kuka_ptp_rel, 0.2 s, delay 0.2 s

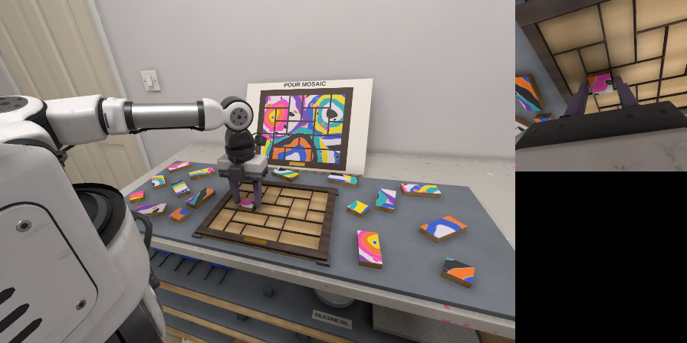R joints -68 108 88 121 73 82 -53, 644 37 40, -1 -1 -100, 0 -100 1, 48. Torso joints 571. Base. Camera 194 -193 389, 81 35 -47, 35 -93 -9

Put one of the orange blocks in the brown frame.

PTP_REL {A1 -2.10, A2 0.40, A3 -1.55, A4 0.33, A5 -1.07, A6 0.97, A7 1.93}
